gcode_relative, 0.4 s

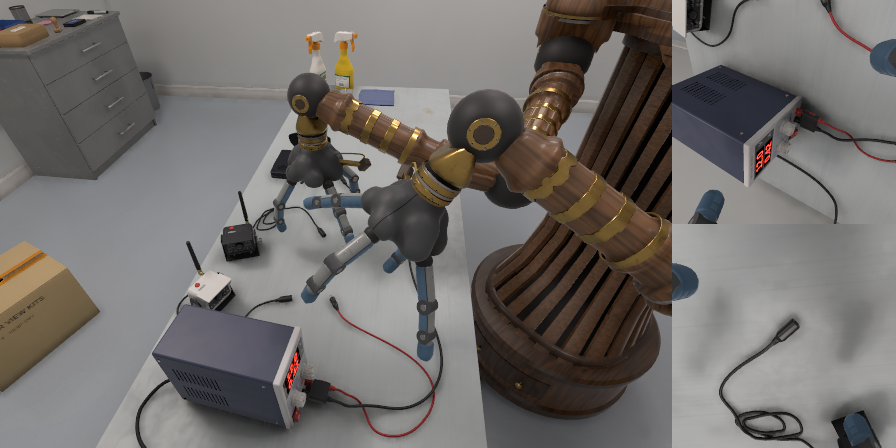R 736 -369 74, 0 0 -100, 100 -9 0, 172, tips 0 -95 179, 146 0 157, 0 96 179, -146 0 158. L 854 -69 199, 46 -25 -85, -89 -14 -44, 172, tips 0 96 179, 146 0 158, 0 -96 179, -146 0 157. Camera 1087 236 654, -41 -62 -67, -82 57 -4

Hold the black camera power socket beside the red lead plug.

T1 G91 G1 X-0.2 Y0.0 Z-22.3 A0.0 B0.0 C0.0 S146.3
T1 M100 (thumb) 0.0 8.1 0.1
T1 M100 (middle) 0.0 -14.6 -0.1
T2 G91 G1 X0.0 Y0.0 Z0.0 A0.0 B0.0 C0.0 S146.1
T2 M100 (thumb) 0.0 -8.9 -0.1
T2 M100 (middle) 0.0 14.8 -0.1
